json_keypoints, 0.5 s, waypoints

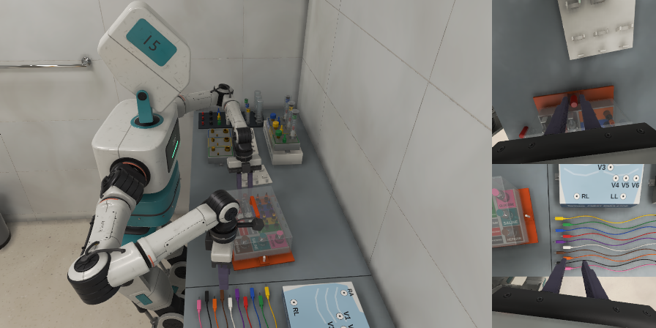R 340 -379 168, 0 0 -100, -2 -100 0, 39. L 382 126 33, 5 -20 -98, 97 23 0, 28. Base. Camera 398 -1009 994, -1 82 -58, 100 3 2
{"right": {"points": [339.2, -378.9, 288.4, 340.4, -349.7, 168.3, 339.0, -408.4, 168.4]}, "left": {"points": [376.5, 150.4, 150.2, 405.5, 131.8, 32.8, 358.8, 120.8, 32.8]}, "base": [0.0, 0.0, 0.000]}

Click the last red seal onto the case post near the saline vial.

{"left": {"points": [375.2, 151.1, 149.4, 404.3, 132.5, 32.0, 357.6, 121.5, 32.0]}, "base": [-0.1, 0.0, 0.000]}
